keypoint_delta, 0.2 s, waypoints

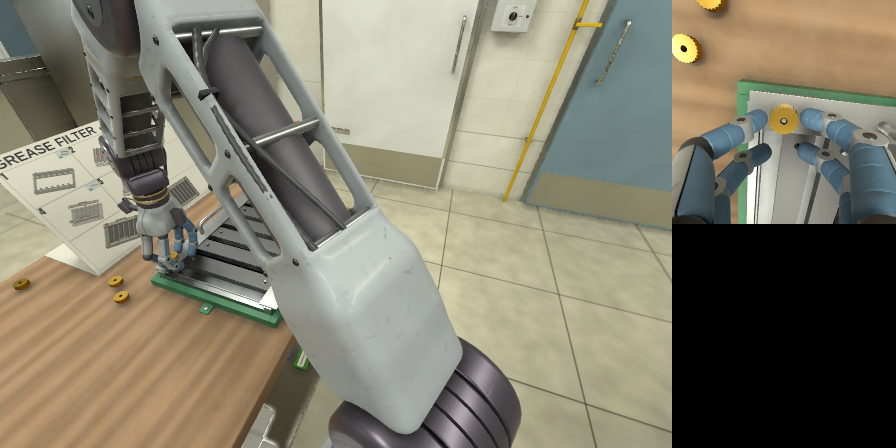R -356 481 493, -1 100 -1, 22 1 98, 29, tips 19 -22 146, 18 23 146, -18 21 146, -18 -21 145. Base. Camera 535, 0 62 79, 100 0 0

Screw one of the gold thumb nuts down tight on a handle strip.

R500499500502499508500499494t500504500i500496500m500496501r500502501 B500500500
